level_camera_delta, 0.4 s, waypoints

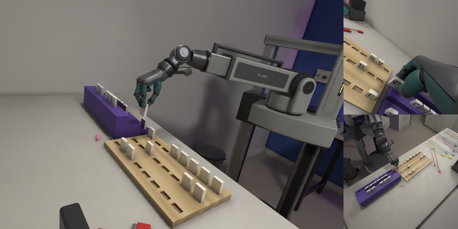R -56 241 755, -10 99 -13, -80 -15 -58, 5, tips 15 37 121, 24 56 122, 6 57 122, -8 29 65, -17 31 57. Base. Camera 1200, 6 33 94, 99 -17 0

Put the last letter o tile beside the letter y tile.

R485499590483503510495t502517493i498491497m499492496r500500497l500500501
